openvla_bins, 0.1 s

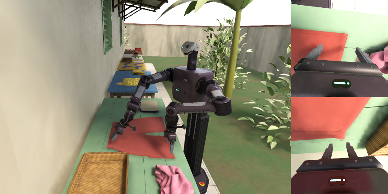R -233 294 1321, -57 78 25, 7 35 -93, 44. L 165 334 1238, -3 94 35, 7 35 -93, 110. Base. Camera 1625, 3 -94 -35

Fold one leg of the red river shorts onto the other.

126 131 129 128 128 128 102 129 133 129 128 128 128 172 128 128 128
